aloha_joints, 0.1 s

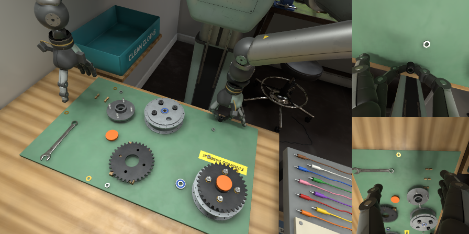R joints 118 63 -131 110 -71 6 -52, 467 -390 145, 0 0 -100, -100 -10 0, 126, tips 0 -73 146, 23 71 147, 0 72 147, -23 71 147. L joints 96 21 -129 134 -59 -20 -62, 298 121 37, -1 1 -100, 23 -97 -1, 13, tips 0 17 144, 23 -89 140, 0 -14 146, -23 -89 140. Torso joints 763. Base. Camera 869 65 626, -64 -15 -76, -34 94 10
[1.677, 0.372, -2.244, 2.336, -1.022, -0.340, -1.082, 0.11, 0.000, 0.017, 0.144, 0.023, -0.089, 0.140, 0.000, -0.014, 0.146, -0.023, -0.089, 0.140, 2.060, 1.099, -2.285, 1.919, -1.248, 0.110, -0.910, 1.00, 0.000, -0.073, 0.146, 0.023, 0.071, 0.147, 0.000, 0.072, 0.147, -0.023, 0.071, 0.147, 0.763, 0.000, 0.000, 0.000]

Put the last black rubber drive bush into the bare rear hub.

[1.702, 0.360, -2.220, 2.350, -1.044, -0.312, -1.036, 0.00, 0.000, 0.000, 0.137, 0.023, -0.085, 0.142, 0.000, 0.012, 0.133, -0.023, -0.087, 0.142, 2.060, 1.100, -2.285, 1.918, -1.247, 0.109, -0.911, 1.00, 0.000, -0.074, 0.145, 0.023, 0.072, 0.147, 0.000, 0.072, 0.147, -0.023, 0.072, 0.147, 0.763, 0.000, 0.000, 0.000]
